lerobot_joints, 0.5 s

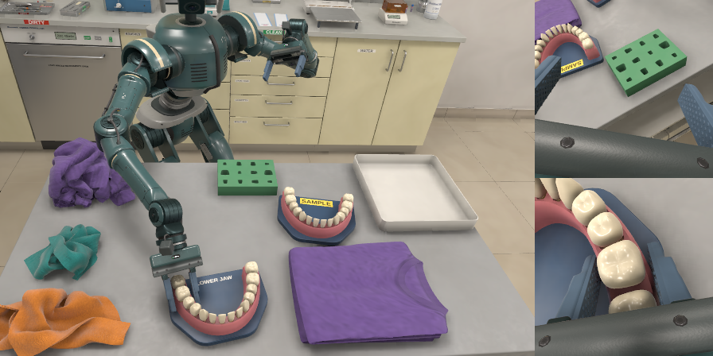R joints 76 56 -83 47 -114 38 32, 654 -617 36, 64 -34 -69, -49 -87 -3, 43. L joints 52 45 -21 136 -92 73 -17, 372 73 276, 36 -82 -44, -90 -18 -39, 110. Torso joints 318. Base. Camera 1111 -986 870, -45 64 -62, 77 63 8
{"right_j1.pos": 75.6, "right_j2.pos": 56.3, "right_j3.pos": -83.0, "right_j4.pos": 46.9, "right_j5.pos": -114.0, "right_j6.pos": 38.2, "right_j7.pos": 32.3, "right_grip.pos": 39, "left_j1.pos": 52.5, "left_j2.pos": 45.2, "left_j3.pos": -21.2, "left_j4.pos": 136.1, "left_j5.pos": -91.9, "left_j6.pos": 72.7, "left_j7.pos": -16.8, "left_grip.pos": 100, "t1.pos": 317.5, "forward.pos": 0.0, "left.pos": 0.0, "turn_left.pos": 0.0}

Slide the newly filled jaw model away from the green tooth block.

{"right_j1.pos": 75.5, "right_j2.pos": 56.4, "right_j3.pos": -83.1, "right_j4.pos": 47.3, "right_j5.pos": -114.6, "right_j6.pos": 38.3, "right_j7.pos": 33.1, "right_grip.pos": 0, "left_j1.pos": 52.4, "left_j2.pos": 45.2, "left_j3.pos": -21.2, "left_j4.pos": 136.0, "left_j5.pos": -91.8, "left_j6.pos": 72.7, "left_j7.pos": -16.9, "left_grip.pos": 100, "t1.pos": 317.6, "forward.pos": -0.1, "left.pos": 0.1, "turn_left.pos": 0.0}
